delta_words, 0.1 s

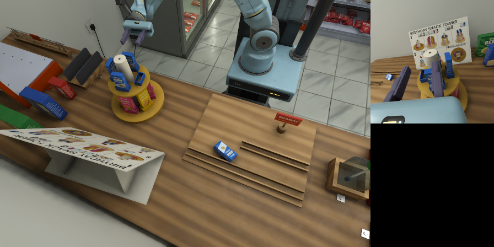R -247 498 611, -25 -1 -97, -97 2 25, 45. Base. Camera 1604, -6 87 48, 100 7 0

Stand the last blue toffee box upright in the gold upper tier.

R right 27 down 2 near 27 tipaway 3 ccw 2 tipright 1 B500500500
